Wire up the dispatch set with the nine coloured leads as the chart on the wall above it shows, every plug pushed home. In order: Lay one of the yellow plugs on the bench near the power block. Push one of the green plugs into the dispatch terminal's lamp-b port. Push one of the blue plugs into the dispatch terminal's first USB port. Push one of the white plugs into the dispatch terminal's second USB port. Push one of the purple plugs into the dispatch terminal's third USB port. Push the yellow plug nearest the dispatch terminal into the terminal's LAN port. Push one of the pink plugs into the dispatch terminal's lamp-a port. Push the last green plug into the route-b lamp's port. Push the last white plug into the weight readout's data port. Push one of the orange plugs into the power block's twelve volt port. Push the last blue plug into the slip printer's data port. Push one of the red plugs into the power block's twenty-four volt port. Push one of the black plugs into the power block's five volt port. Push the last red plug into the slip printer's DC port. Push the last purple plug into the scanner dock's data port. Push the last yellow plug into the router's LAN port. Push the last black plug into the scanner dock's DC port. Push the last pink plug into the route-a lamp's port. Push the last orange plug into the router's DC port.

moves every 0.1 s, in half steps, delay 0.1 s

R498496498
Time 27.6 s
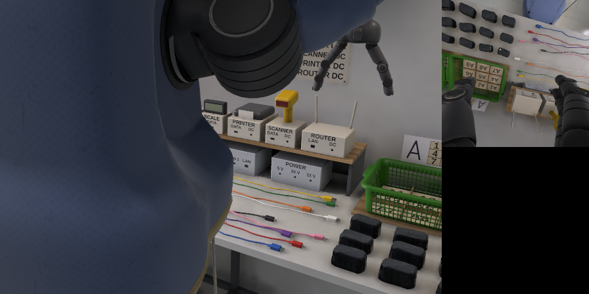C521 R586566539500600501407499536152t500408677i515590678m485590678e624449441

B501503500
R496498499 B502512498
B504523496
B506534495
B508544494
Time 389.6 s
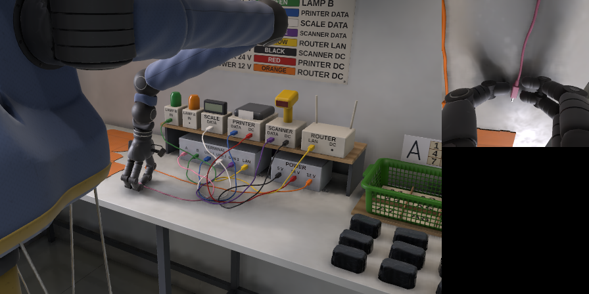C521 R432666595489599503460498409015t500481658i515519659m485518660e529529556

Rt500503500i500496501m500495500
Rt500503500i500496501m500495500
Rt500504500i500496501m500495500
Rt500499500i500496501m500500499
Rt500502499i500499500m500497499
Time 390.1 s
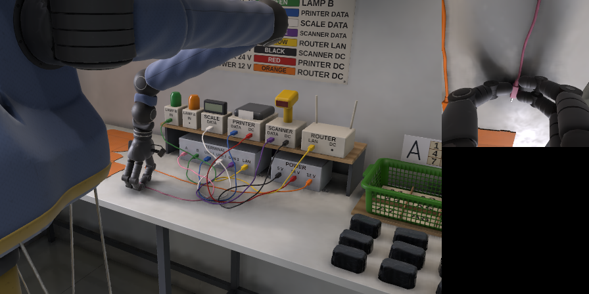C521 R432666595489599503460498409007t500484659i515514660m485513661e529528556

Rt500507496i500495498m500493496
Rt500513492i500491495m500488494
Rt500514492i500490495m500488493
hold
R499500498m500488494
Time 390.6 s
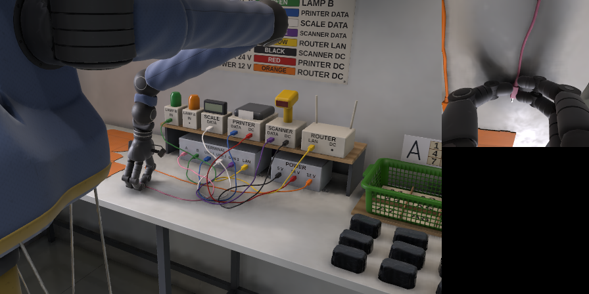C521 R432666595489599503460498409005t500485658i515512658m485512660e529529556

hold
hold
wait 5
R499490498
R500476497
R502454496
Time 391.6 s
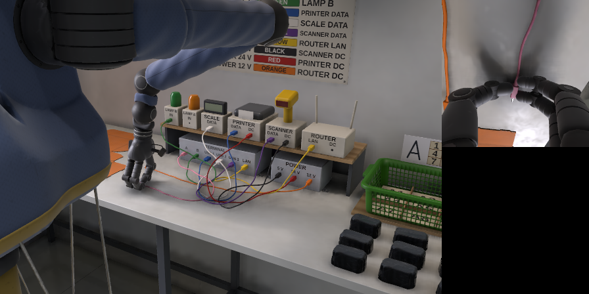C521 R432664595488599503460498409005t500485658i515512658m485512660e530527556

R505432497e516452491
R507414503500508500500
R510406510498518501500
R513418518497526500500e518450485
R516436526499532498500e514462488
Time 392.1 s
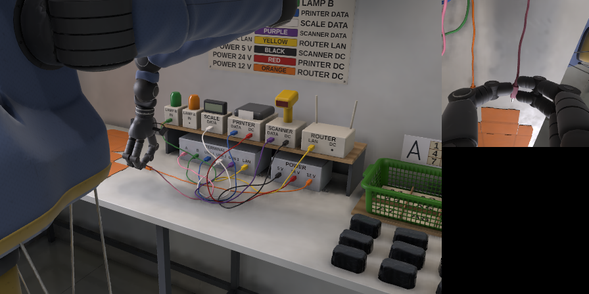C521 R435643596488599504449498414005t500485658i515512659m485512660e534513552

R515446528500536500500e511472488
R517448527500538500500
R518444526500538500500
R518444526500536500500
R517448527499536498500
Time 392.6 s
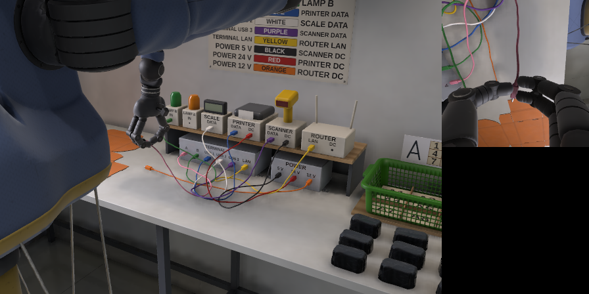C521 R441629604490599508423497436005t500485658i515512659m485512660e537506549

R517450527499536498500
R515456528500538500500
R517466527500538500500e505486494
R518482526500536500500e499490498
R518492526502536499500e500502500
